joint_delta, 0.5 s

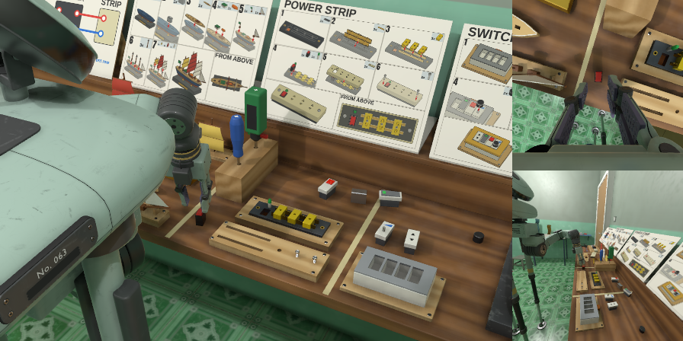R joints -76 98 69 143 83 94 -84, 558 29 82, 25 7 -97, 26 -96 0, 34. Torso joints 587. Base. Camera -268 -514 795, 75 36 -55, 43 -90 -1

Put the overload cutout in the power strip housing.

R504474540498547492531500 T501 B500500500
